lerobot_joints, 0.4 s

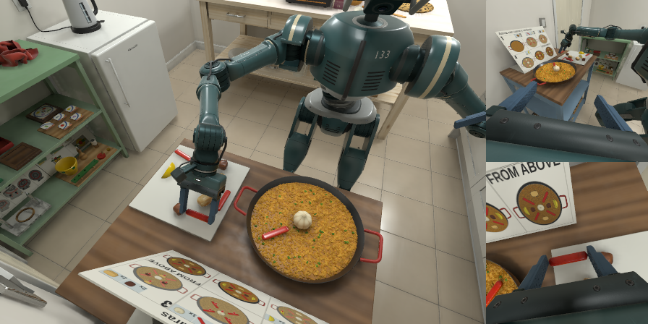R joints 83 36 -78 66 -114 68 31, 688 -268 78, 52 1 -86, 1 -100 0, 74. L joints -21 49 63 128 128 -85 131, 296 321 234, 47 -82 -31, -88 -42 -22, 110. Torso joints 346. Base. Camera 939 -23 664, -60 -27 -76, -40 92 -1
{"right_j1.pos": 82.8, "right_j2.pos": 36.4, "right_j3.pos": -77.5, "right_j4.pos": 66.4, "right_j5.pos": -113.7, "right_j6.pos": 67.8, "right_j7.pos": 30.7, "right_grip.pos": 67, "left_j1.pos": -21.2, "left_j2.pos": 49.4, "left_j3.pos": 62.5, "left_j4.pos": 127.7, "left_j5.pos": 128.4, "left_j6.pos": -84.5, "left_j7.pos": 130.9, "left_grip.pos": 100, "t1.pos": 345.8, "forward.pos": 0.0, "left.pos": 0.0, "turn_left.pos": 0.0}

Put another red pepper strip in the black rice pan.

{"right_j1.pos": 83.5, "right_j2.pos": 36.8, "right_j3.pos": -77.7, "right_j4.pos": 69.2, "right_j5.pos": -114.8, "right_j6.pos": 69.7, "right_j7.pos": 34.5, "right_grip.pos": 64, "left_j1.pos": -21.2, "left_j2.pos": 49.4, "left_j3.pos": 62.6, "left_j4.pos": 127.7, "left_j5.pos": 128.5, "left_j6.pos": -84.6, "left_j7.pos": 130.9, "left_grip.pos": 100, "t1.pos": 345.9, "forward.pos": 0.0, "left.pos": -0.2, "turn_left.pos": 0.0}
